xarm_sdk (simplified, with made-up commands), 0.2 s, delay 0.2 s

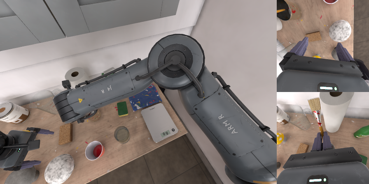R 586 170 1087, 70 26 -66, 34 -94 -1, 9. L 399 313 1102, 7 -4 -100, -87 48 -9, 94. Camera 223 -27 1562, 49 -21 -85, -39 -92 0
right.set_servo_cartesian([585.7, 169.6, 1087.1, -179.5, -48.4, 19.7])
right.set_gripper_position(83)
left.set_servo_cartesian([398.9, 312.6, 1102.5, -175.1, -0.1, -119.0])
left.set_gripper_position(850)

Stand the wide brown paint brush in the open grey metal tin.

right.set_servo_cartesian([571.3, 165.0, 1027.5, -179.6, -48.4, 19.7])
right.set_gripper_position(66)
left.set_servo_cartesian([398.6, 312.5, 1102.5, -175.1, -0.1, -119.0])
